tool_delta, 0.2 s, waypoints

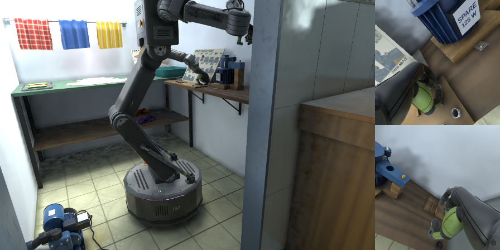R 322 -9 1332, 0 100 0, 87 0 50, 23, tips 17 21 106, 17 73 107, 6 44 74, -10 40 66, -21 39 60. L 112 262 1703, 0 100 1, -93 0 -36, 3, tips 17 -33 107, 18 -58 108, 7 -43 69, -10 -40 62, -21 -40 55. Base. Camera 1027, -1 32 95, 100 3 0

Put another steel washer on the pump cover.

R500500500500500500501t500500500i500501500m500500500r500500500l500500500 L499500488500500500498t500498499i500503499m500500500r500500500l501501501 B500500500
